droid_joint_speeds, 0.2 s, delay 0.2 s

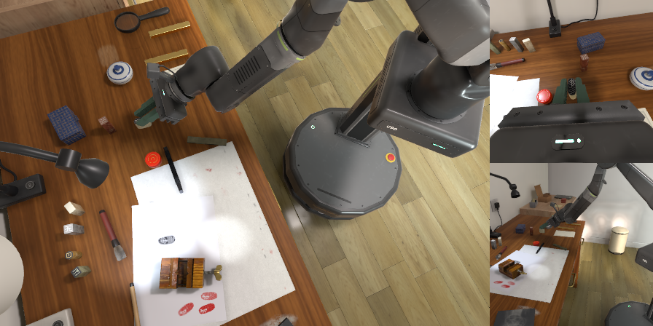R joints 60 67 75 -29 -19 -160, 416 -674 96, 53 -62 -57, -75 -66 1, 16. Torso joints 490. Camera 636 -343 746, -31 -7 -95, -38 92 6

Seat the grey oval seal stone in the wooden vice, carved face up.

[-0.10, -0.02, 0.10, -0.87, -0.29, 0.45, 1.00, 0.000]
